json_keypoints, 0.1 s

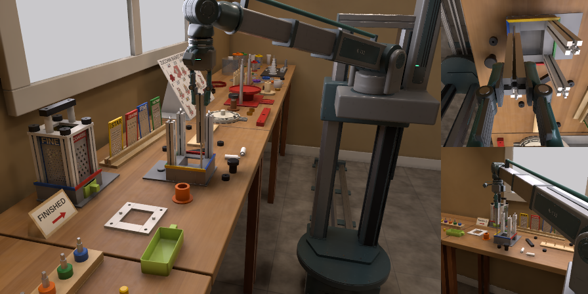R 637 -525 262, 0 0 -100, 2 -100 0, 21. Base. Camera 1564 -239 508, -90 -22 -37, -24 97 2
{"arm": {"points": [637.0, -524.3, 381.7, 636.6, -504.0, 261.7, 637.3, -545.1, 261.7]}, "base": [0.0, 0.0, 0.000]}

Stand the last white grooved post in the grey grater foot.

{"arm": {"points": [636.8, -524.1, 327.9, 636.6, -508.4, 207.9, 637.2, -540.6, 208.0]}}
